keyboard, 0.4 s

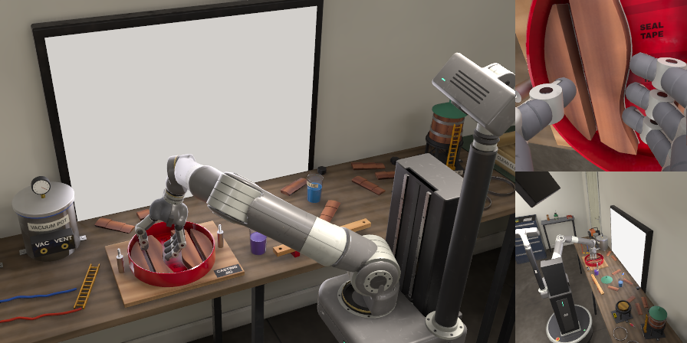R -301 1148 1475, -33 94 -6, 93 33 16, 49, tips 0 -37 176, 30 35 178, 0 35 178, -30 35 178. Base. Camera 1226, 0 51 86, 100 -1 0

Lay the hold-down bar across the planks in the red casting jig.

> d19 r63 w5 i1 e1 l5 z9 thumb 0 -7 0 index 0 7 0 middle 0 7 0 ring 0 7 0
